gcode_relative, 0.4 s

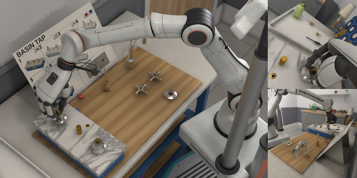R 417 580 128, -1 -1 -100, -17 99 -1, 5, tips 5 46 177, 37 80 178, 9 63 98, -14 59 88, -31 57 80. Camera -523 920 1352, 54 -39 -75, -58 -82 1

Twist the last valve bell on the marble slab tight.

G91 G1 X0.0 Y0.0 Z0.0 A0.0 B0.0 C0.0 S17.4
M100 (thumb) 14.7 -9.3 0.1
M100 (index) -15.0 8.9 0.4
